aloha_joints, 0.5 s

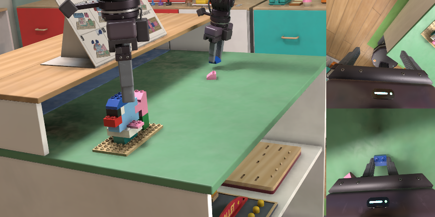R joints 84 68 -124 43 -47 23 107, 441 -702 39, 18 -10 -98, -48 -88 0, 31. L joints 126 46 -128 97 -76 22 151, 492 281 247, 0 0 -100, 26 -97 0, 110. Torso joints 716. Base. Camera 241 1167 519, 20 -92 -33, -98 -18 -8
[2.191, 0.807, -2.231, 1.699, -1.334, 0.392, 2.629, 1.00, 1.458, 1.184, -2.159, 0.754, -0.817, 0.396, 1.867, 0.28, 0.716, 0.000, 0.000, 0.000]

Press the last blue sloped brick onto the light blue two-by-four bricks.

[2.191, 0.807, -2.231, 1.699, -1.334, 0.392, 2.629, 1.00, 1.633, 1.247, -2.100, 1.116, -1.012, 0.204, 1.705, 0.00, 0.716, 0.000, 0.000, 0.000]
